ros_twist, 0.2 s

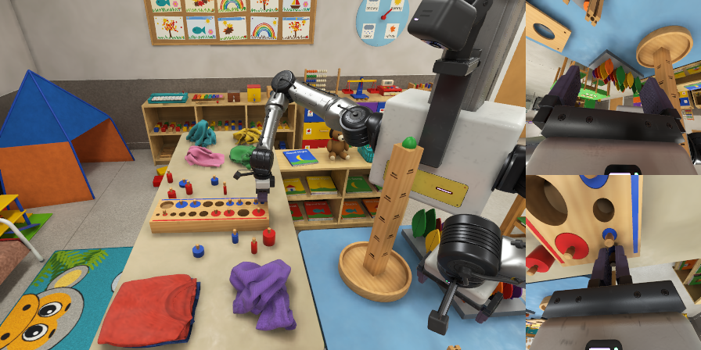R 196 -510 83, 0 0 -100, -70 -71 0, 10. L 381 162 287, -40 7 -91, -18 -98 0, 94. Base. Camera 885 141 754, -63 -59 -51, -69 73 0

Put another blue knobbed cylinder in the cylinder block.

right_twist: {linear: {x: -0.001, y: -0.001, z: -0.038}, angular: {x: 0.00, y: 0.00, z: 0.00}}
right_gripper: {position: 0.020}
left_twist: {linear: {x: 0.000, y: 0.000, z: 0.000}, angular: {x: 0.00, y: 0.00, z: 0.00}}
left_gripper: {position: 0.094}
cmd_vel: {linear: {x: 0.000, y: 0.000}, angular: {z: 0.00}}
